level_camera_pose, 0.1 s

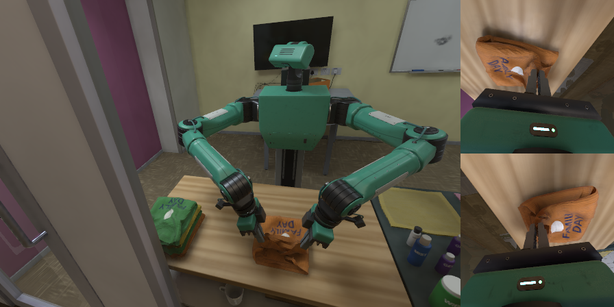R 57 576 484, 33 94 -5, 26 -4 96, 5. L 188 572 449, -31 94 12, -27 4 -96, 5. Base. Camera 1458, -3 48 88, 100 7 0
R514644371533594495526496596005 L547643362469594512473504404005 B500500500

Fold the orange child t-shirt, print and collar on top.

R514647370534594497527493596007 L547646361469594515473506404007
